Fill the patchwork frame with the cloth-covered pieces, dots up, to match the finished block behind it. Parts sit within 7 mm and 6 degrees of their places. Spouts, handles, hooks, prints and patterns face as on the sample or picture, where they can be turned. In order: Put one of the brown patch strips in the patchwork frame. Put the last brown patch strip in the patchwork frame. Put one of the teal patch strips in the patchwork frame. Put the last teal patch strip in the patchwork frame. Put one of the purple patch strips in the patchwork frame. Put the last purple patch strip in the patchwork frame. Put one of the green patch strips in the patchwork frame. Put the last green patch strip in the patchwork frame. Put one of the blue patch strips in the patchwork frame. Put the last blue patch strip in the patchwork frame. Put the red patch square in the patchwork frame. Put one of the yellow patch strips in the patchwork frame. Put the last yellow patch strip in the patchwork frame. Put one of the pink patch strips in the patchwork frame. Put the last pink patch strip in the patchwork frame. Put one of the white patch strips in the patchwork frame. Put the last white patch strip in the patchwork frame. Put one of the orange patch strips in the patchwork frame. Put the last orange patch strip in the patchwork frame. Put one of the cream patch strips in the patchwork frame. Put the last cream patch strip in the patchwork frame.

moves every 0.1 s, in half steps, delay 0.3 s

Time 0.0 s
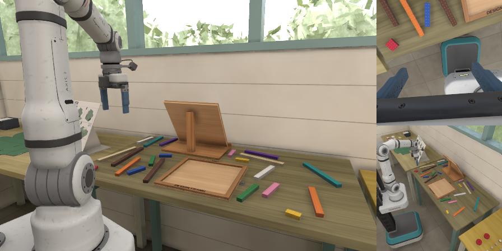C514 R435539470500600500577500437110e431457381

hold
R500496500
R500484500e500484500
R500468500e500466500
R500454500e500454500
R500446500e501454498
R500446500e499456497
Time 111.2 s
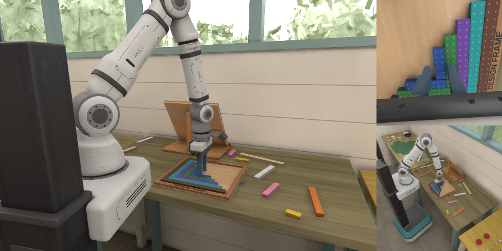C514 R511601473500600500457500410027e487453457

R403494550500492500500
R400498546499492502500
R398500542501492503500
R396500541502492501500
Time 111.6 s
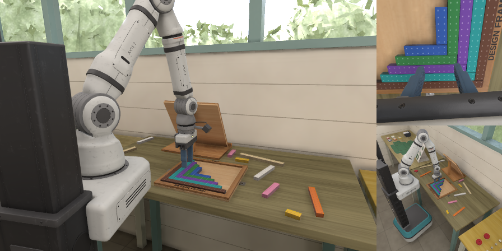C514 R498596481500600500462500407050e475448462

R397500539502492501500
R396500534500492500500
R395500531499492502500
R395498528501492503500
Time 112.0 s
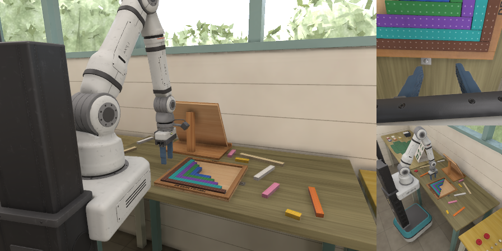C514 R474595492500600500468500405055e462447469

R394498526502492501500
R394496523502492501500
R391492519499492502500
R391490516499492502500
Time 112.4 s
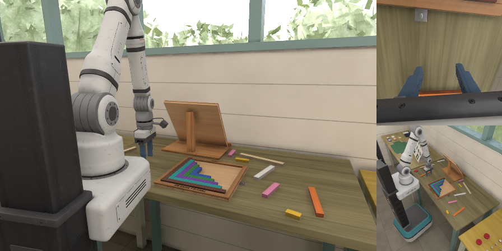C514 R453595498500600499474499403055e447447474

R390488513502492501500
R388488510502492501500
R388486505499492502500
R389486504499492502500
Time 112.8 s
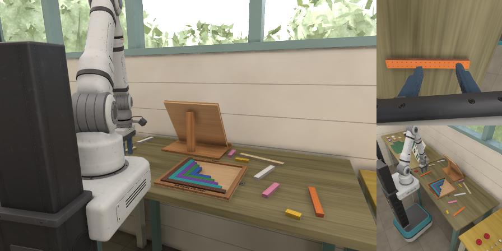C514 R434594502501600499479499402055e432446475

R400488501499492502500
R416490499501492503500
R439494499501494503500
R463496498500496500500
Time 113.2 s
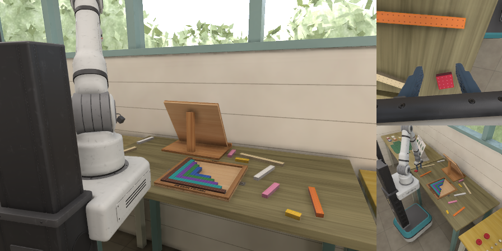C514 R408591503501600499486500401055e418446471

R481498500500496500500
hold
hold
hold
